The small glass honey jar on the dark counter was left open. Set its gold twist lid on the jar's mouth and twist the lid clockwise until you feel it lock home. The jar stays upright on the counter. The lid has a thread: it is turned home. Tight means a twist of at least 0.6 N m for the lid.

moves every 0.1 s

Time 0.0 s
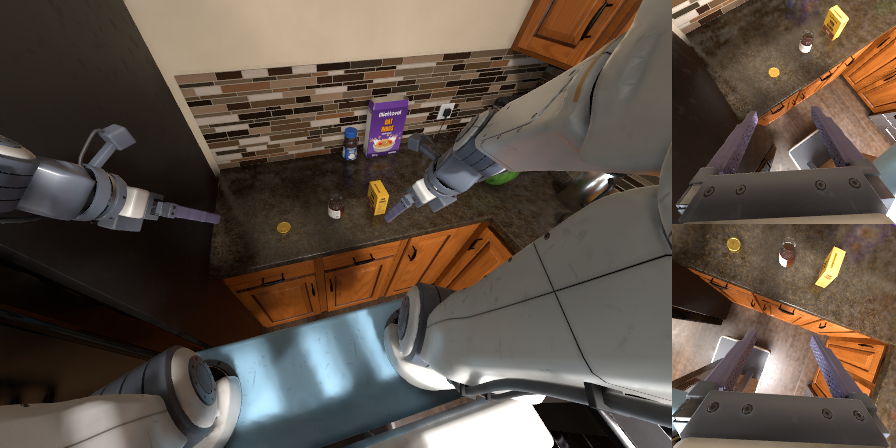C551 R541600339485591537588495548080e533504255 L432585324521583552596493471080e457504235

hold
R495509503499497503500 L498508508498501500500
R487524509497492507500 L496520521495503500500
R476542517496487512500 L495535537491505500500
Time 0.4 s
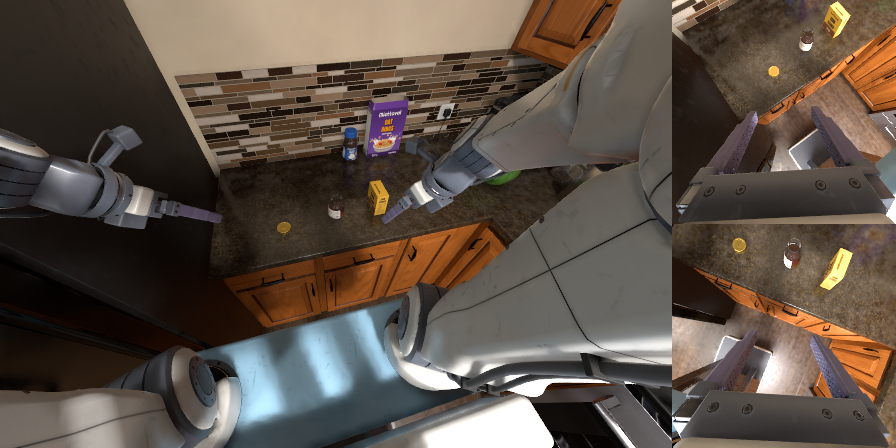C551 R538604341479591535586500552080e534503259 L432588328522584549595493470080e455503238

R468555526496482517500 L495546551489507501500
R464561534499480520500 L498554558487508502500
R464562541502480523500 L501557562487508503500
R466560548507482524500 L506559563487508504500
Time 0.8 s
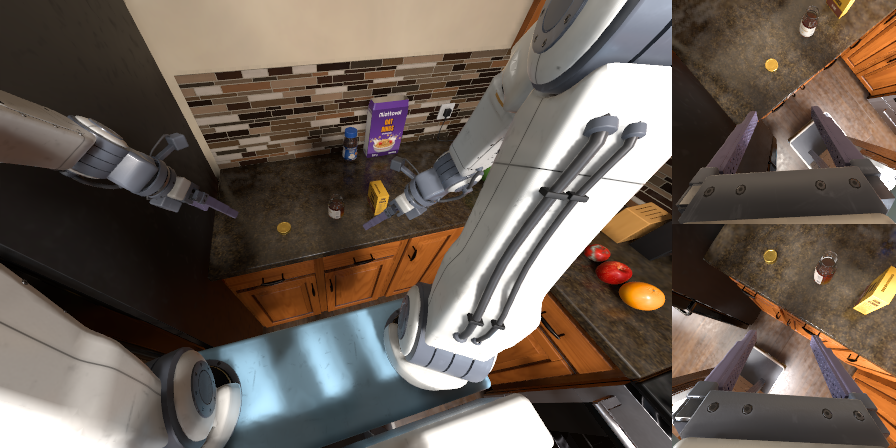C551 R527622351454585526571518568080e544505291 L431604345524591534592490463080e441504264

R469557555510485523500 L509559563487508505500
R473553561514488522500 L513560563487507506500
R478551566517491520500 L516560562488507507500
R483549569519495518500 L519561560489507507500
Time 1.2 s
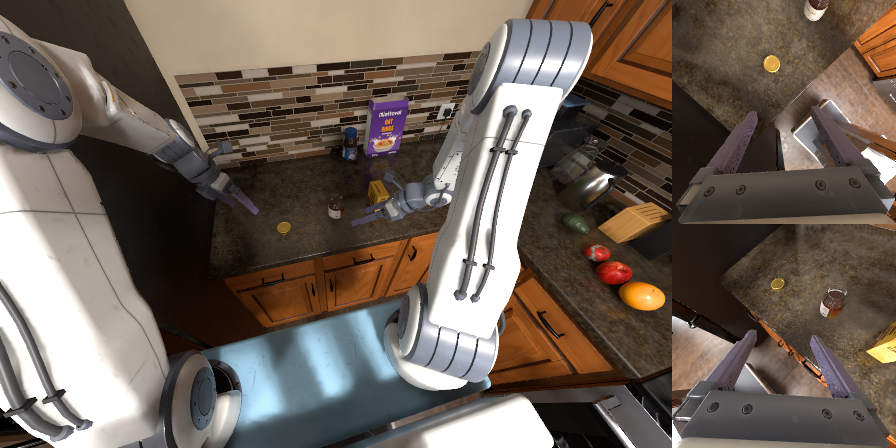C551 R520637367434570527557523579080e554524324 L434621362521596520590489458080e436516292

R488548571520498515500 L521561558490506508500
R491548571520501512500 L522563556490506509500
R494548570521503509500 L523565553491506510500
R495546565520505506500 L522567548492506511500
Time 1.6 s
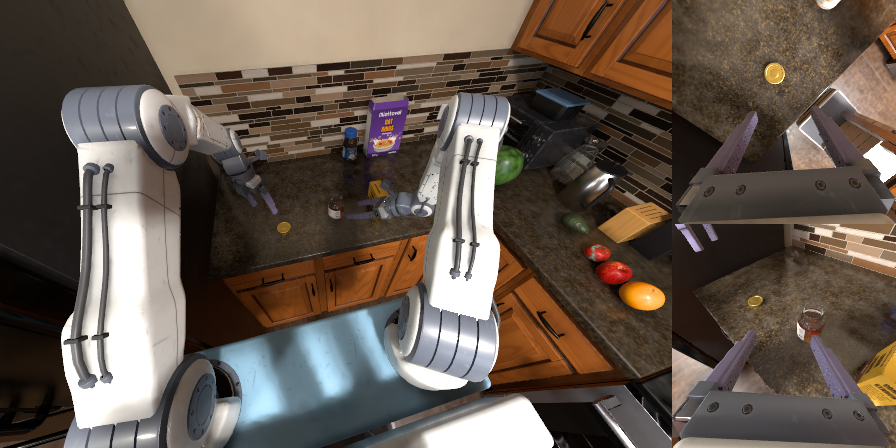C551 R517654392424551541554512584080e558549342 L442643382512599506587493452080e440536315

R496543558518506503500 L519567543494506511500
R495538546514506501500 L514563535495505510500
R493532533510504500500 L510557527497504508500
R493524520506503500500 L506548518
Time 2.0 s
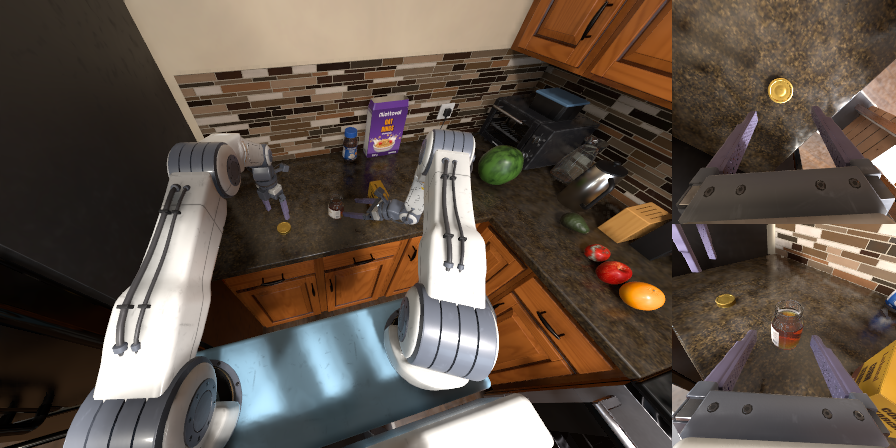C551 R515666406426543551558501582080e557568349 L447662393502600500585499447080e446561328

R495514511 L505537511
L502525507
L502514504
hold
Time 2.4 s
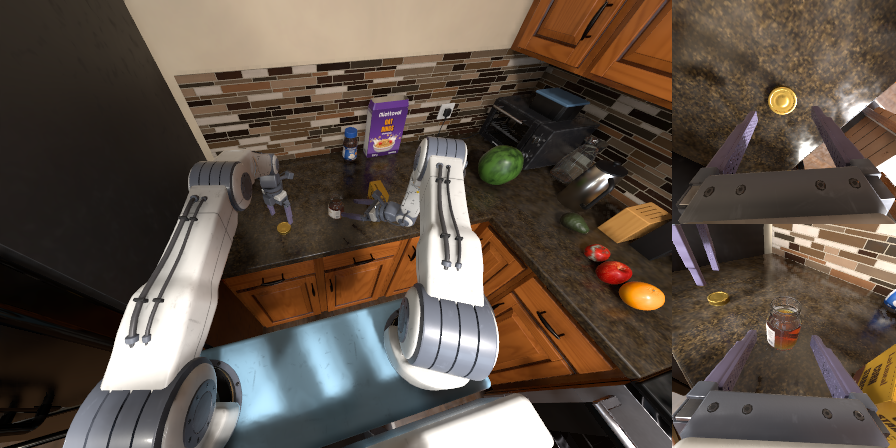C551 R514669408427542553559500581080e556572350 L448670395500600500585500447080e448572330

hold
hold
R499501501 L500503500
R492509505 L499514501
R483517511 L498527501
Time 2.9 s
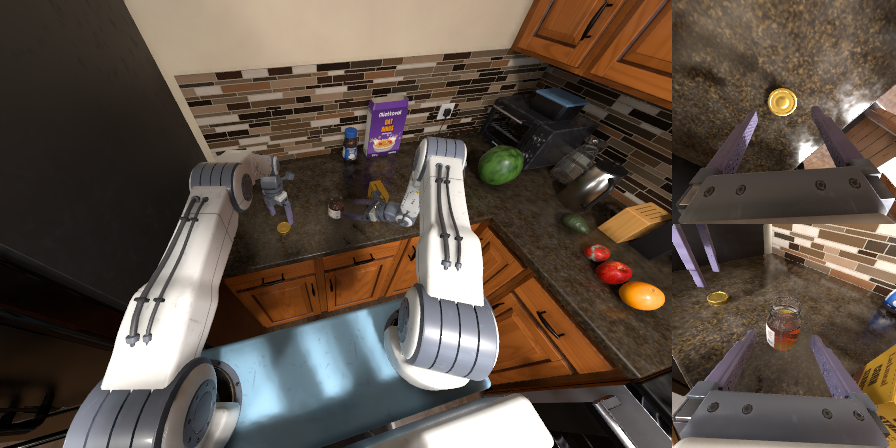C551 R514669408427542553559500581080e555573350 L448672395500600500585500447080e448573331

R474523518 L497537501
R468524522 L498539501
R468521522 L499534501
R471518520 L500528500
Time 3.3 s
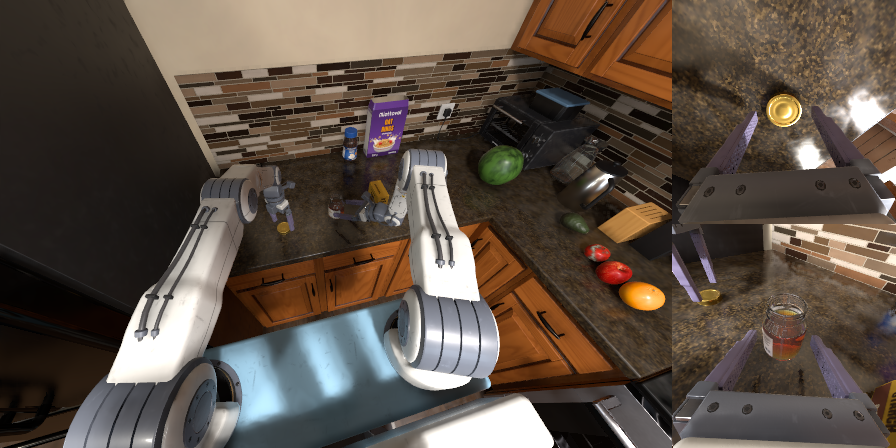C551 R505677414426542553558500581080e548582352 L447683396501600500585500447080e447584331

R476514517 L500518500
R481511513
R488507508
hold
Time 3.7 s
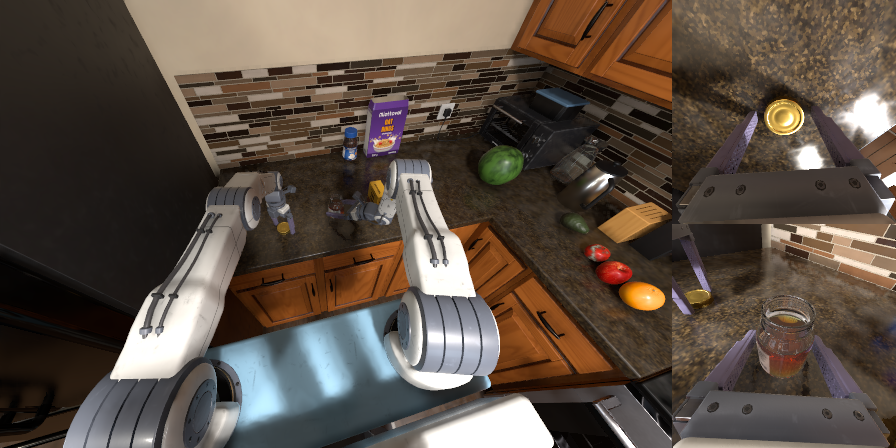C551 R498680419426542553558500581080e543588353 L447688396500600500585500447080e447588331

hold
R500500501500500500460 L500500500500500500460
R500500500500500500460 L500500500500500500460
R500500500500500500490 L500500500500500500460
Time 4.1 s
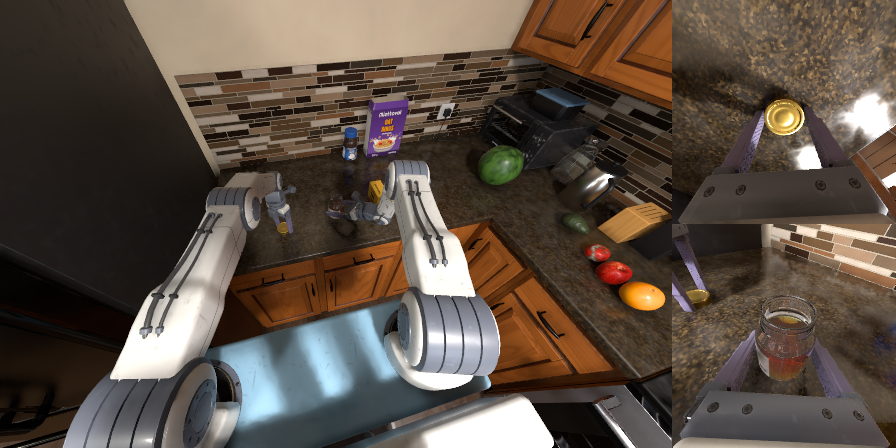C551 R498681419427542553558500581069e543588353 L447688396500600500585500447058e447588331

R500500500500500500490 L500500500500500500490
R500500500500500500490 L500500500500500500490
L500500500500500500490
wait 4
R497500490 L501483500500501500500
R493500480 L502465500501502500500
R489500467 L506443500502505500500
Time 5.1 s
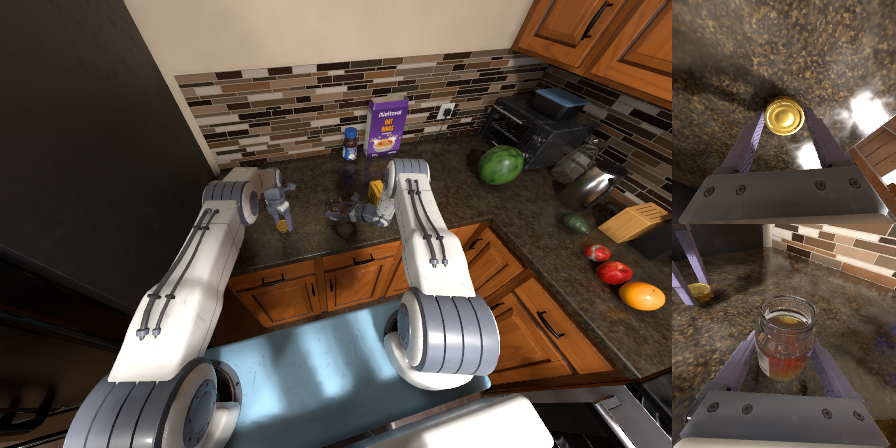C551 R497681416427542553559500581069e542587353 L448682396500600501584500446058e447584331

R487500459 L511432499503508500500
R487500458 L524431499503510500500
R487501459 L539437498504511500500
R489501466 L556454498504511500500
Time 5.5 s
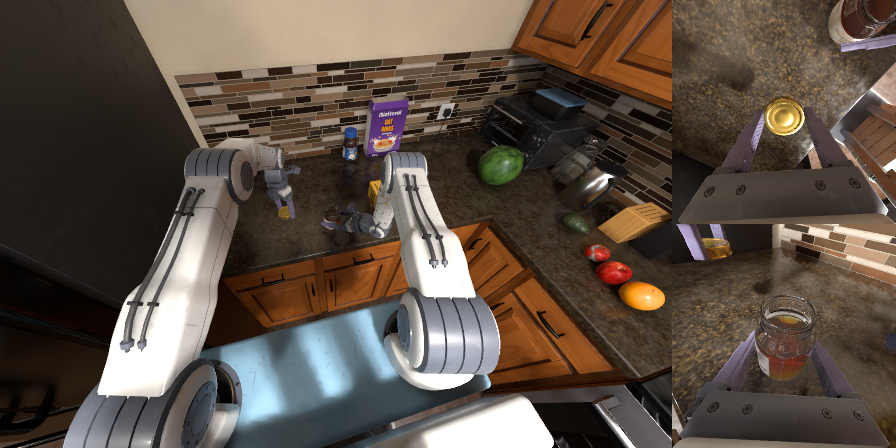C551 R493681403427542553559500581069e540583353 L456661396501600505578503437058e451564329

R491501473 L567471498504511500500
R494501482 L571486497504511499500
R497501489 L570495497503510499500
L563500497503509499500
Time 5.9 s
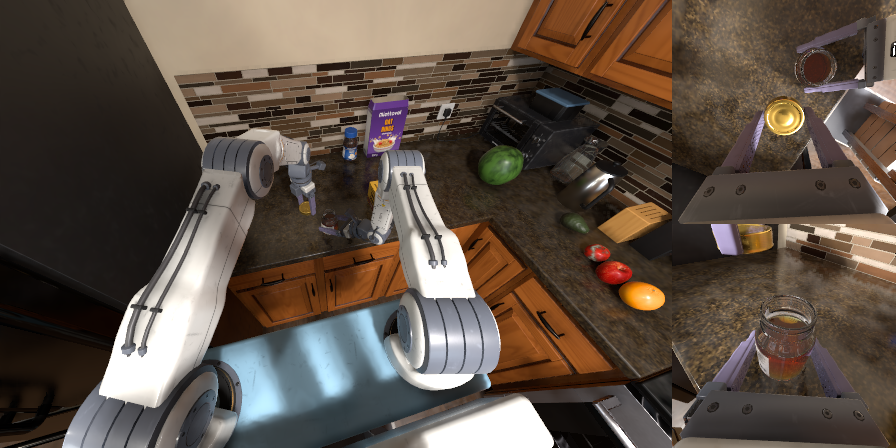C551 R491681398427542553559500581069e538581353 L477656395502600509570505429058e462558326

L556503498503508499500
L546507498503506499500
L537510499502505499500
L525512499
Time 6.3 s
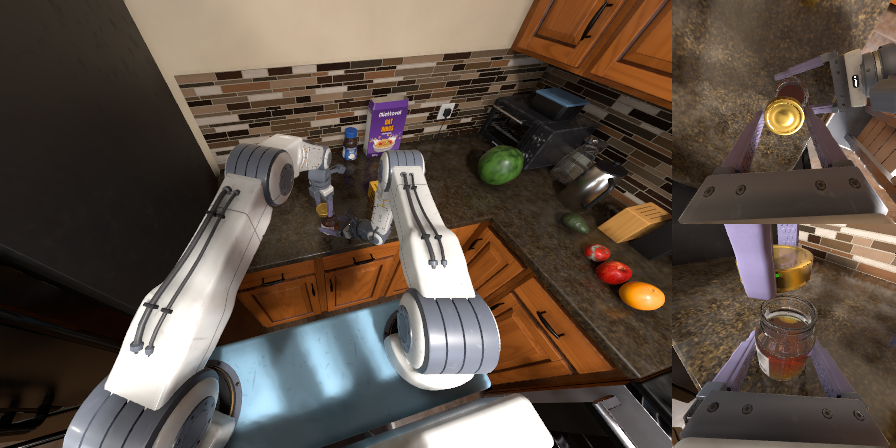C551 R491681398427542553559500581069e538581353 L492658394503599511565507424058e470560324

L515513499
L507509500
L503506500
L501502500
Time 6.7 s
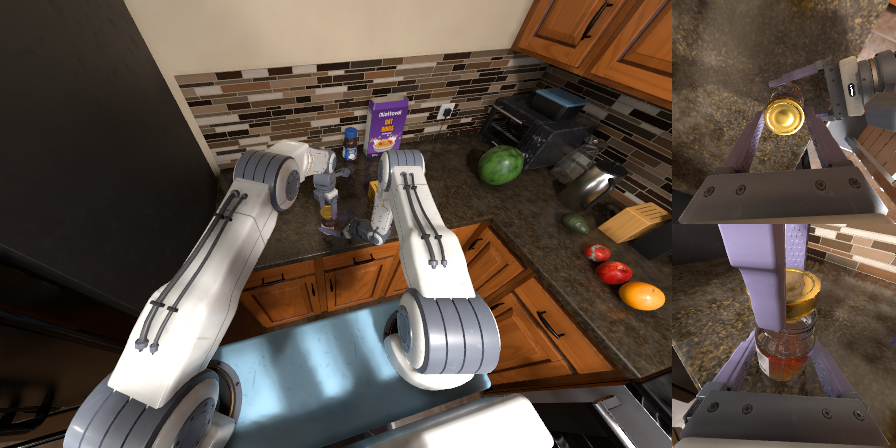C551 R491681397427542553559500581069e538581353 L494661394504599512565506424058e472564325

hold
hold
hold
L502501500
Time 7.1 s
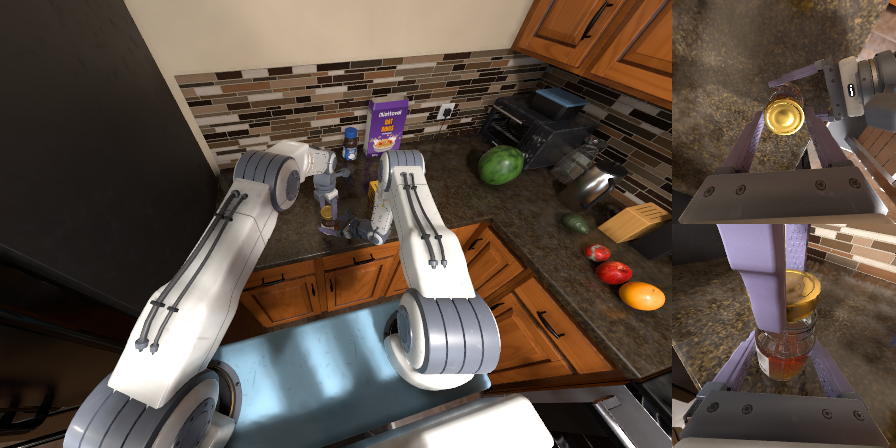C551 R491681397427542553559500581069e538581353 L494661394504599512565506424058e472564325

L503503500
L503505500
L502506501
L501505502
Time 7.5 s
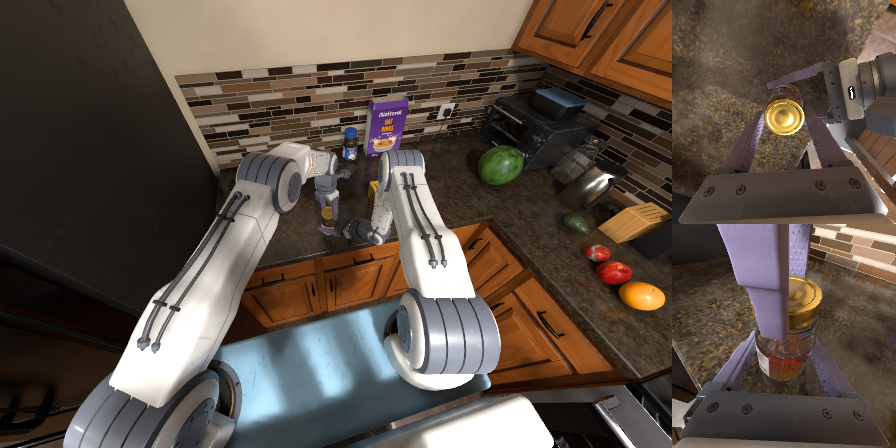C551 R491681397427542553559500581069e538581353 L495662394504599512565506424058e473565325

L501504503
L501502503499500500500
L501501503498500500500
L501501503495500501500
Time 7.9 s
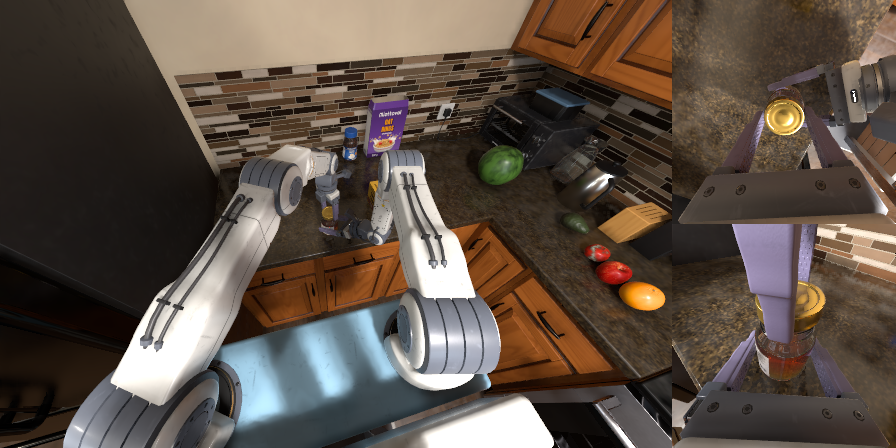C551 R491681397427542553559500581069e538581353 L496663395504599510565505424058e473568325

L501502502493500502500
L500503501492500503500
L500504500493500503500
L500503499495500502500
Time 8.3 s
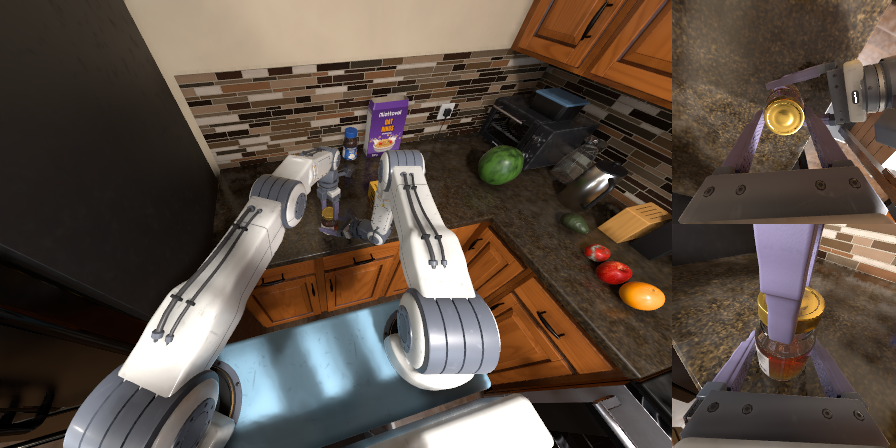C551 R491681397427542553559500581069e538581353 L496664395500600502564501424058e473578327

hold
L500501499
hold
hold
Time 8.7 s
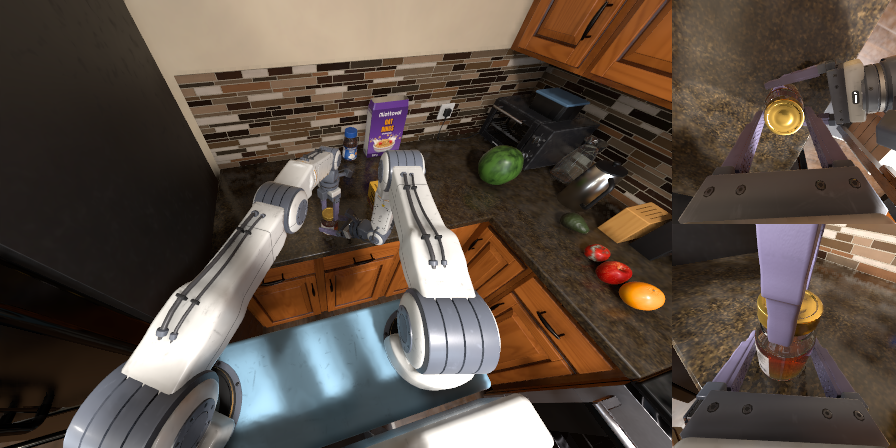C551 R491681397427542553559500581069e538581353 L496665395500600500565500424058e473583327

hold
L500503500
L500506500500504500500
L500506499500523500500
L500505499500546500500
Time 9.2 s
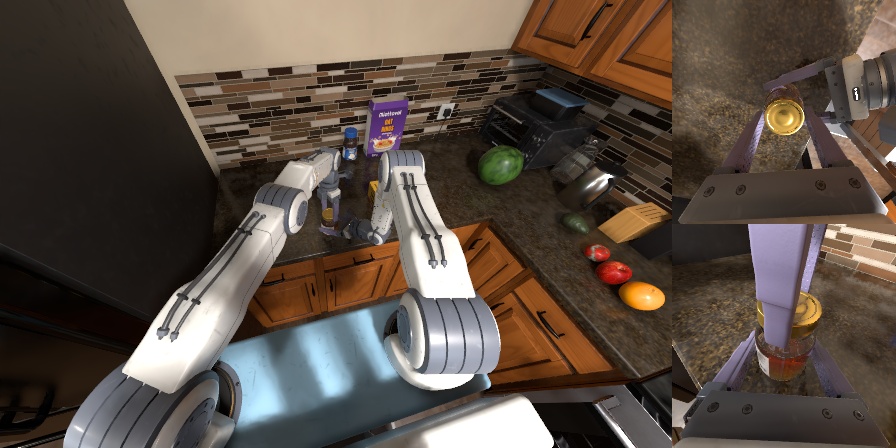C551 R491681398427542553559500581069e538581353 L496666395500600500556500417058e473584327

L500505499500565500500
L500504499500574500500
L500504499500577500500
L500504499500578500500
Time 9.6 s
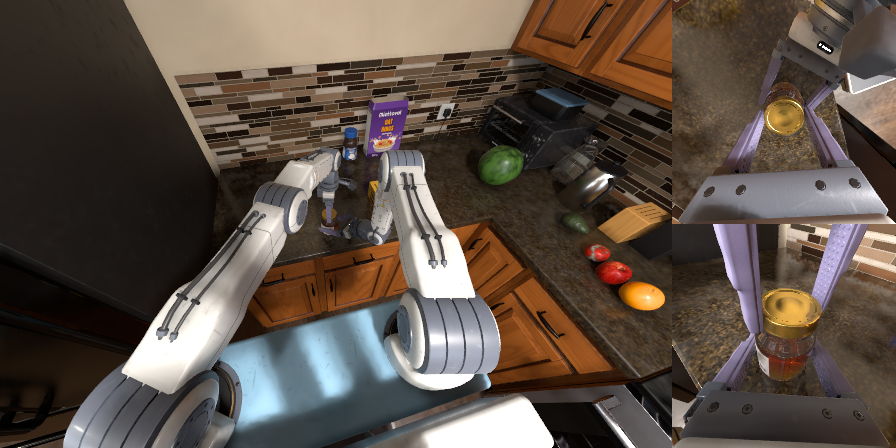C551 R491681398427542553559500581069e538581353 L496666395500600500493500400058e473583327

L499504499500579500500
L499504499500579500500
L499504499500579500500
L499504500500579500500
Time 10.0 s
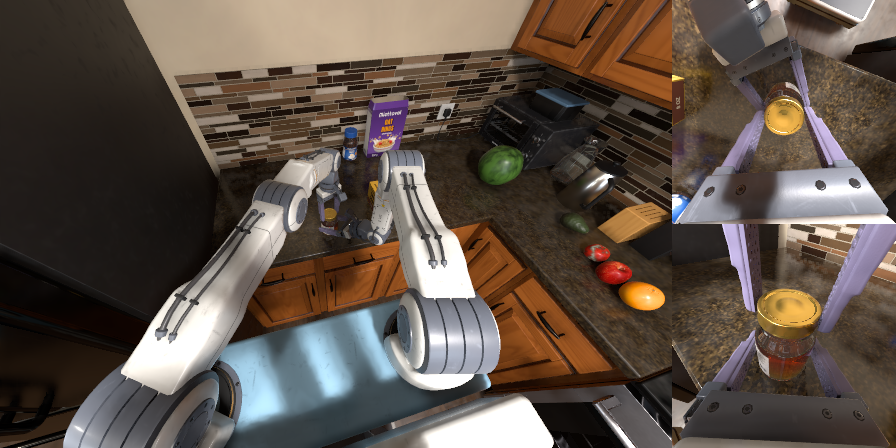C551 R491681398427542553559500581069e538581353 L496666394500600500421500439058e474582327

L499504500500579500500
L499503500500579500500
L499503501500579500500
L499503501500579500500
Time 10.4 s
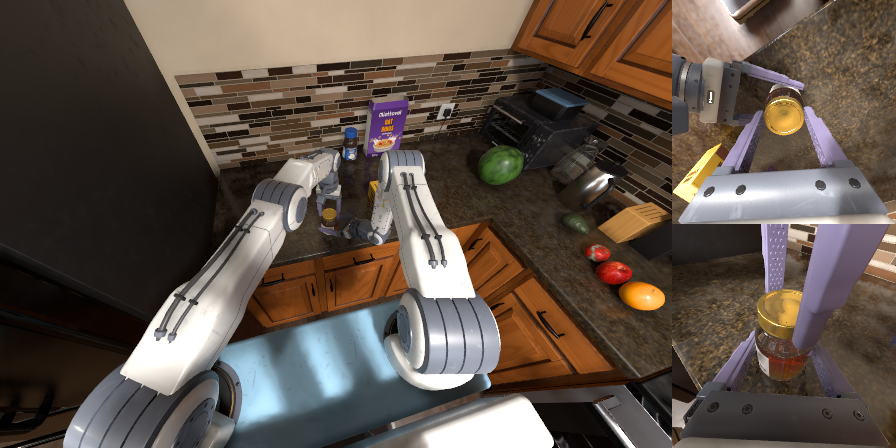C551 R491681398427542553559500581069e538581353 L495666394500600500404500529058e473581327

L499503501500579500500
L499503501500579500500
L499503502500579500500
L500503502500579500500
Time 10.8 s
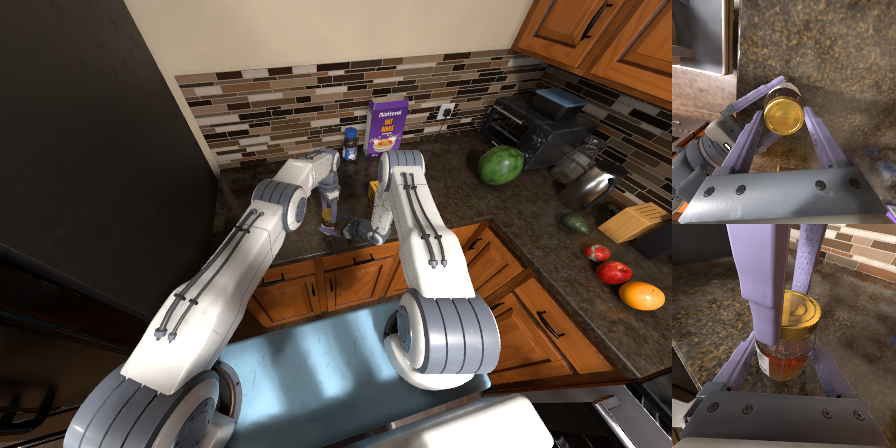C551 R491681398427542553559500581069e538581353 L495666394500600500458500591058e473582327

L500502502500579500500
L500502502500579500500
L501502502500579500500
L501502501500577500500
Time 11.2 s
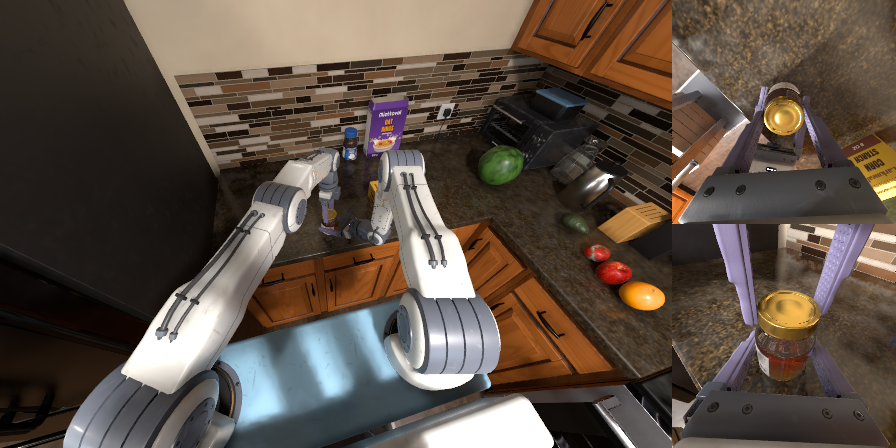C551 R491681398427542553559500581069e538581353 L495666395500600500540500592058e473583327

L501502501500567500500
L501502501500554500500
L501502500500537500500
R499501499
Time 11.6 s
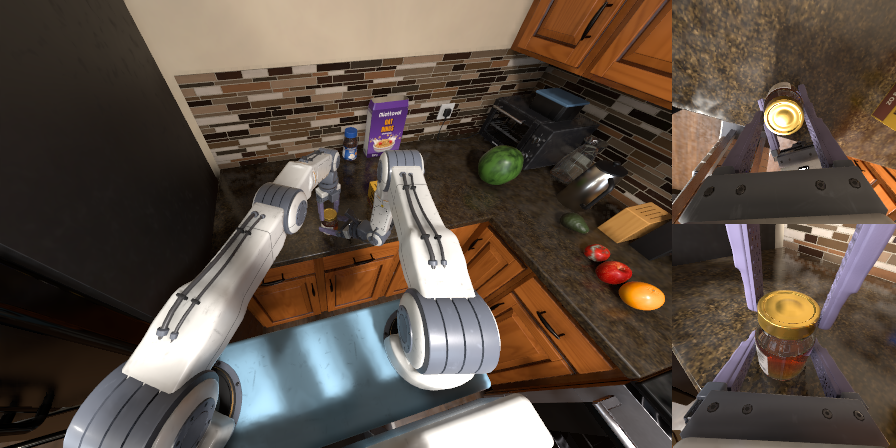C551 R491681398428542555561500579069e537581353 L495666395500600500580500560058e473584327

hold
L500501500500507500500
hold
hold
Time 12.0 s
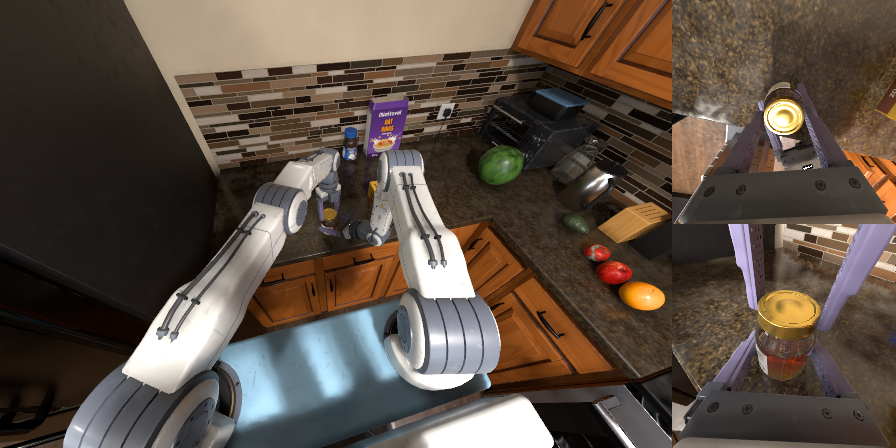C551 R491681398428542555560500580069e537581353 L495666395500600500583500555058e473584327

L500501500500503500522
hold
L500501500
hold
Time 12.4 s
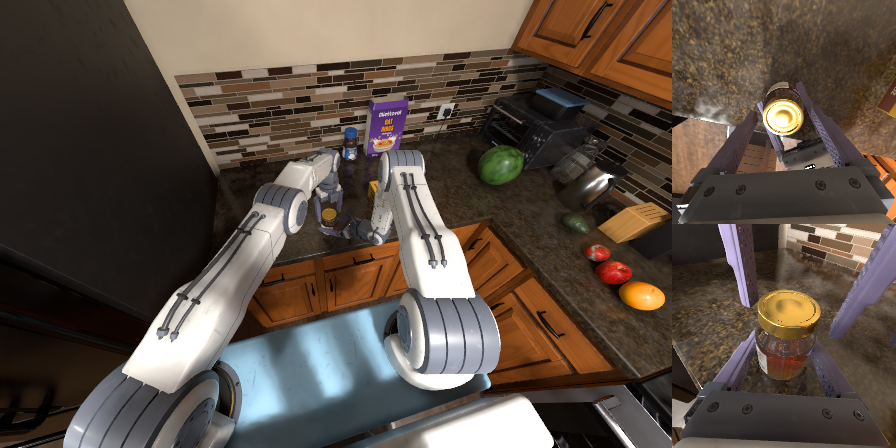C551 R491681397427542553559500581069e538581353 L495667395500600500584500554080e473584327

L500498500
L499488497
L498476494
L495464485
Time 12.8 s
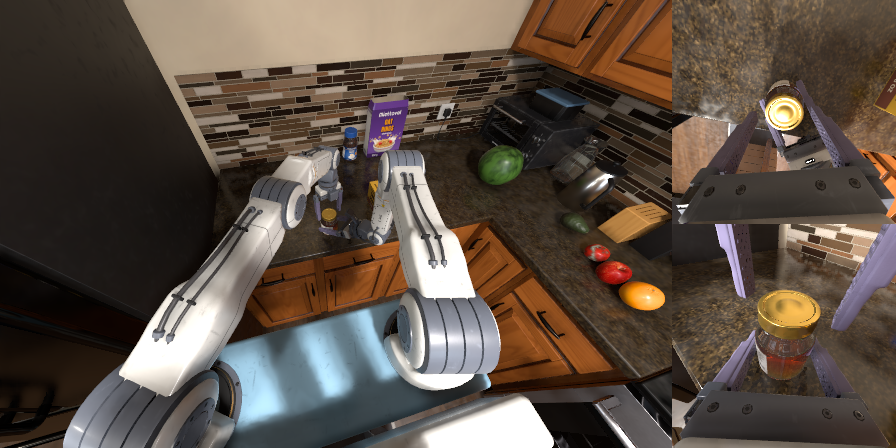C551 R491681397427542553559500581069e538581353 L495663394500600500585500553080e473580327

R500501501 L492458476
R503501510 L490459466
R506501520 L488463460
R510501534 L487471459
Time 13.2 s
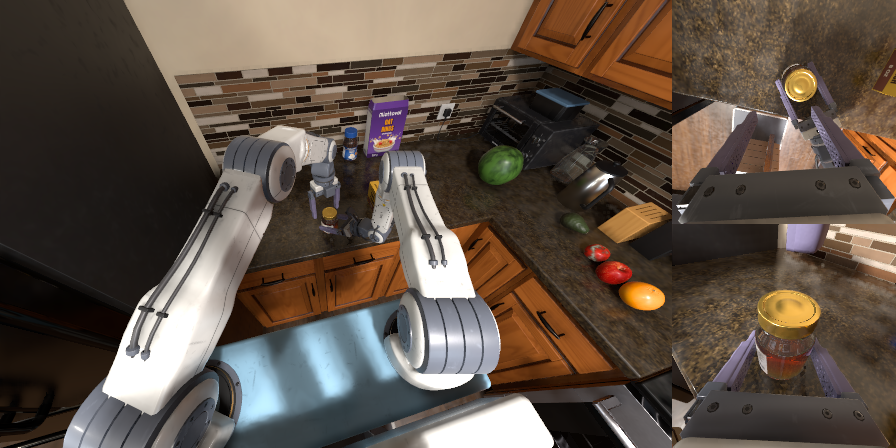C551 R491681399426542553558500581069e538582353 L492651386500600501585499553080e472556323

R513501541 L488477462
R514501543 L491486473
R514501541
R512501536
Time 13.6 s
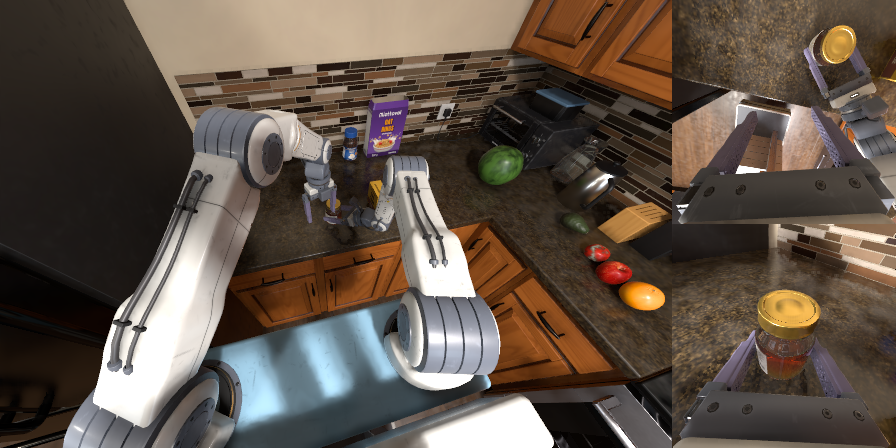C551 R496681413426542553558500581069e541585353 L489645376500600501585500553080e470543317

R510501529
R506501519
hold
hold
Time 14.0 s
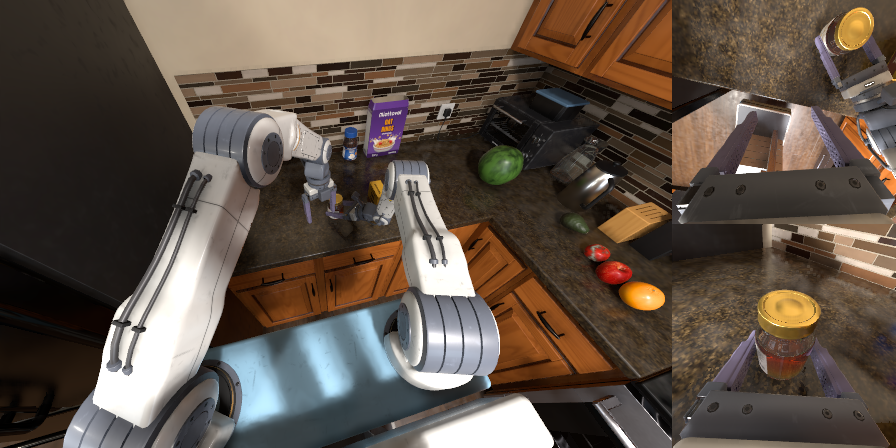C551 R497681419426542553558500581069e543588353 L489645376500600500585500553080e470543316

L500500500
R501501502
hold
R501500501500500500511
hold
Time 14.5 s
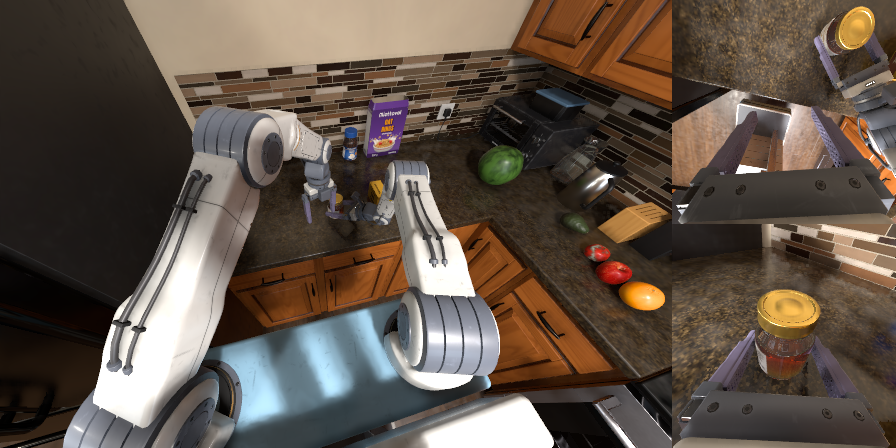C551 R498681419426542553558500581080e543588353 L489645376500600500585500553080e470543317

hold
hold
R502499499
R510494493
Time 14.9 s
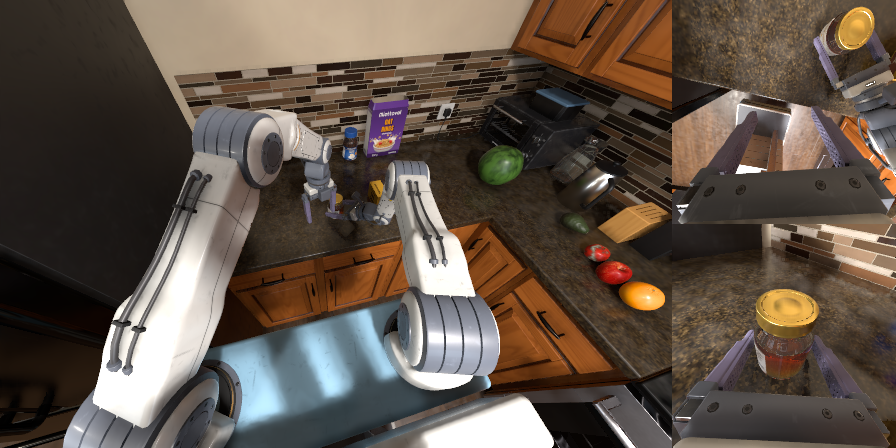C551 R498681419426542553558500581080e543588353 L489645376500600500585500553080e470543316

R521487485
R534479476
R542473470499500499500
R546470467498500497500
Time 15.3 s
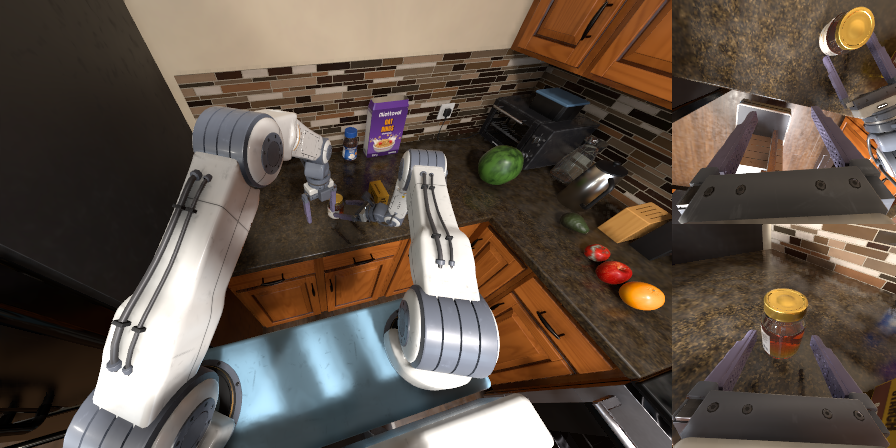C551 R508675412427543553559500581080e549581352 L489645376500600500585500553080e470543316

R546469467496500495500
R542471469495500493500
R537474473495500493500
R525482481
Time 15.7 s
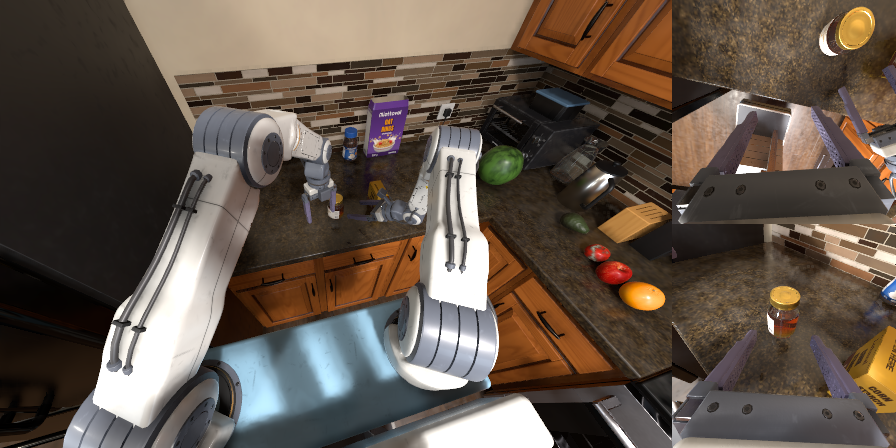C551 R520667403430549552559500581080e559566348 L489645376500600500585500553080e470543316

hold
hold
hold
hold
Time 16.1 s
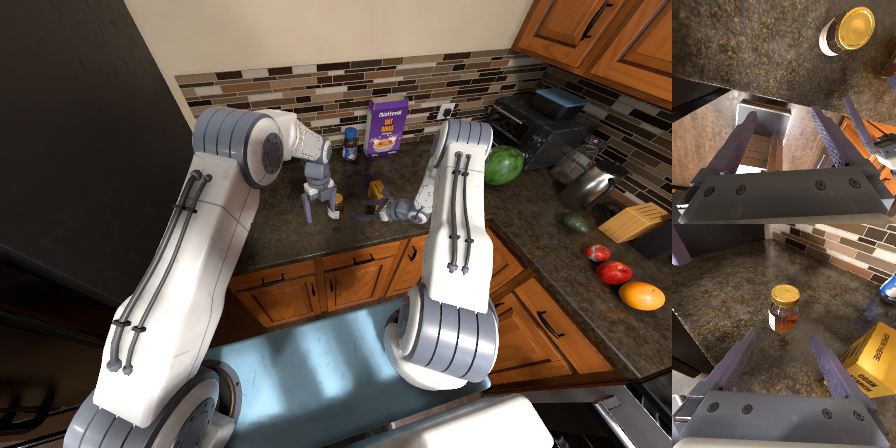C551 R523664401431551551559500581080e561562346 L489645376500600500585500553080e470543316

hold
hold
hold
hold
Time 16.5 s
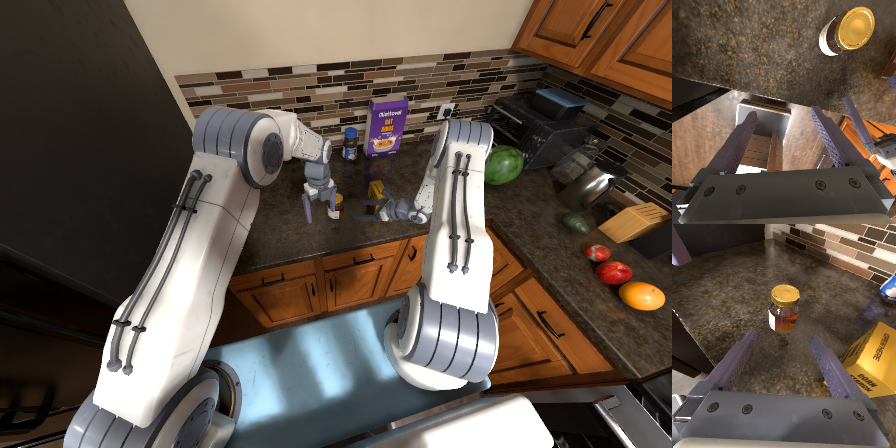C551 R523664401431551551559500581080e561562346 L489645376500600500585500553080e470543316

R500500500
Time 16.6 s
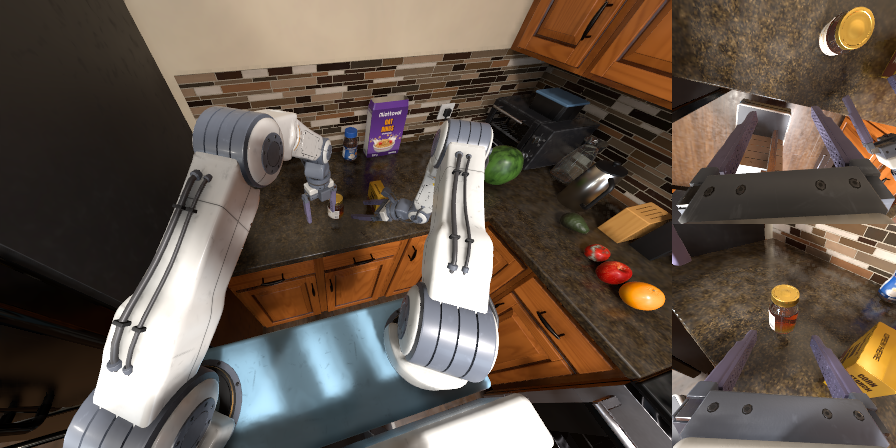C551 R523664401431551551559500581080e561562346 L489645376500600500585500553080e470543316

done
